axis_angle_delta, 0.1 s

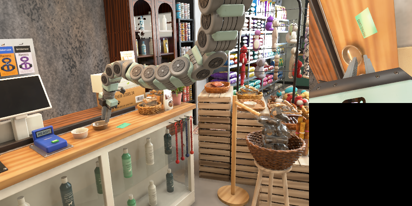R 794 -134 231, 38 -10 -92, -89 21 -39, 22. Base. Camera -76 788 607, 49 -84 -24, -87 -49 -6

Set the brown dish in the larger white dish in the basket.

position: 0.2 0.0 -0.8; rotation: 0.52 -0.83 0.22 0.9
base: 0.0 0.0 0.0
